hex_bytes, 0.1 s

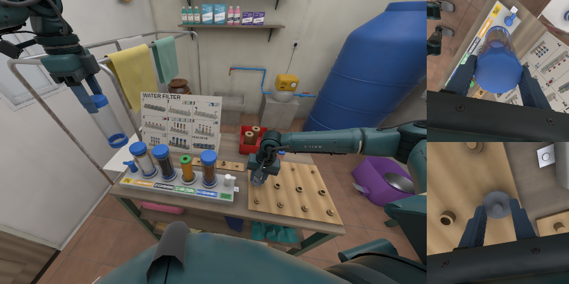R 184 514 339, -1 100 -1, -96 0 28, 34. L -325 184 367, 0 100 0, -24 0 97, 57. Base. Head -13 42. Camera 561, 0 67 74, 100 0 0

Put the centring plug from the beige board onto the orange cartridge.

7FB7FF807800800800B1B800800800800800800921800800800800800
